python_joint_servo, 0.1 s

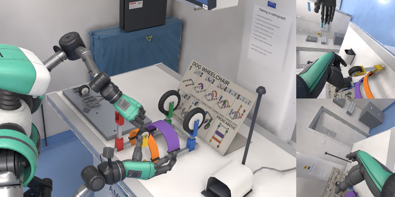R joints 11 47 22 137 -128 48 -64, 511 -249 344, 59 80 11, 80 -56 -21, 96, tips 15 -12 123, 21 106 124, 4 106 125, -13 107 122, -28 104 102. L joints 127 38 -98 119 69 -61 18, 502 8 242, 52 25 -82, -45 89 -1, 23, tips 14 -20 124, 15 -73 126, 6 -44 68, -10 -41 60, -22 -40 55. Torso joints 216. Base. Camera 276 -1116 1066, 19 83 -52, 98 -19 5
right.servo_j([0.190, 0.826, 0.377, 2.389, -2.229, 0.840, -1.115])
right.gripper.move(0.096)
right.move_thumb(0.015, -0.012, 0.123)
right.move_index(0.021, 0.106, 0.124)
right.move_middle(0.004, 0.106, 0.125)
right.move_ring(-0.013, 0.107, 0.122)
right.move_little(-0.028, 0.104, 0.102)
left.servo_j([2.220, 0.659, -1.715, 2.082, 1.208, -1.064, 0.306])
left.gripper.move(0.023)
left.move_thumb(0.014, -0.020, 0.124)
left.move_index(0.015, -0.073, 0.126)
left.move_middle(0.006, -0.044, 0.068)
left.move_ring(-0.010, -0.041, 0.060)
left.move_little(-0.022, -0.040, 0.055)
torso.move(0.216)
base.move(0.000, 0.000, 0.000)

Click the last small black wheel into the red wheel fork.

right.servo_j([0.191, 0.826, 0.375, 2.391, -2.232, 0.842, -1.112])
left.servo_j([2.276, 0.786, -1.683, 2.183, 1.291, -1.098, 0.259])
left.move_thumb(0.015, -0.020, 0.124)
left.move_index(0.015, -0.074, 0.125)
left.move_middle(0.006, -0.044, 0.074)
left.move_ring(-0.010, -0.040, 0.065)
left.move_little(-0.021, -0.039, 0.059)
base.move(0.000, 0.000, 0.001)
